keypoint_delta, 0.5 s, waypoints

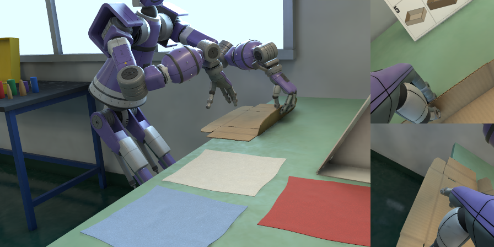R 93 351 1493, -17 97 -17, 64 24 73, 96, tips 15 -6 124, 25 140 101, 4 151 104, -12 129 110. L 328 381 1471, -18 98 12, -82 -21 54, 0, tips 15 -38 124, 21 -51 125, 4 -52 124, -12 -51 122. Base. Camera 1228, -2 27 96, 100 8 0

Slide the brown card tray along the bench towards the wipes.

R500501500500500499499500500t500500500i500499501m500500500r500499500 L500500500495499503504502497t500503500i500497500m500496500r500496500 B500500500
